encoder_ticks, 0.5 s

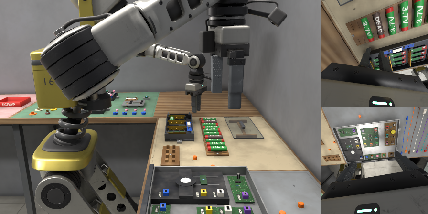R joints 141 81 -111 108 -72 115 -150, 330 -399 315, 0 0 -100, 0 -100 0, 110. L joints 84 68 -97 105 85 -80 -1, 413 338 68, -1 0 -100, -62 -78 1, 25. Torso joints 374. Base. Camera 177 -937 449, 6 96 -27, 100 -7 -3
3657,2965,781,3282,1226,3359,345,110,3009,2826,948,3240,3018,1142,2032,25,374,0,0,2048

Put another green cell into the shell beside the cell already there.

3658,2965,781,3282,1227,3359,345,110,2978,2717,976,3075,3025,1150,2323,25,374,0,0,2048
